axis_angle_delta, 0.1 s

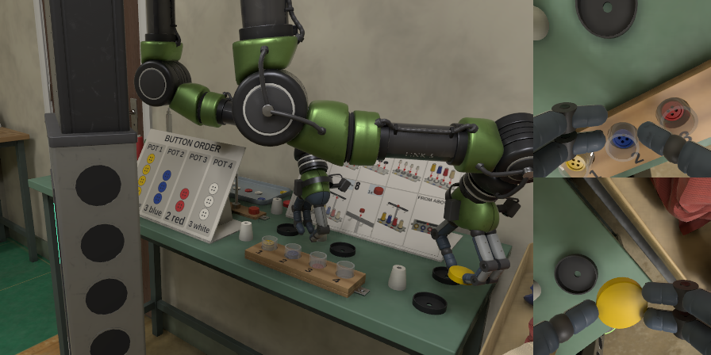R 402 -365 92, 0 -4 -100, -17 -98 4, 33, tips 0 -27 129, 12 24 131, -12 24 130. L 302 -65 56, 1 5 -100, -17 -98 -5, 23, tips 0 21 129, 12 -20 131, -12 -20 131. Base. Camera -186 -779 429, 45 85 -27, 89 -46 3

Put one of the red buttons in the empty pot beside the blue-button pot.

right position: 0.0 0.0 0.0; gripper: 1.8; thumb: 0.0 0.5 -0.2; index: 0.0 -0.5 -0.2; middle: 0.0 -0.5 -0.3
left position: 1.4 8.2 0.1; rotation: 0.06 0.71 0.70 0.7; gripper: 2.4; thumb: 0.0 0.0 0.0; index: 0.0 0.0 0.0; middle: 0.0 0.0 0.0
base: 0.0 0.0 0.0
